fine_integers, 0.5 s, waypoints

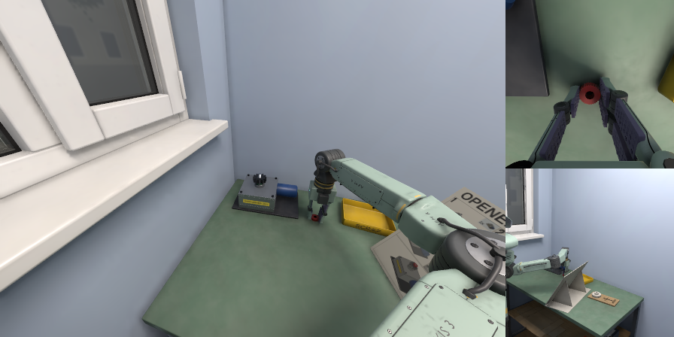R 784 -61 26, 0 0 -100, 10 -100 0, 28. Base. Camera 242 27 535, 82 26 -51, 30 -95 0
78395,-6059,2572,-31368,-1513,30,2770,0,0,0

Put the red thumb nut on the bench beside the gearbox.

78385,-6076,2031,-31361,-1473,32,3991,2,3,0
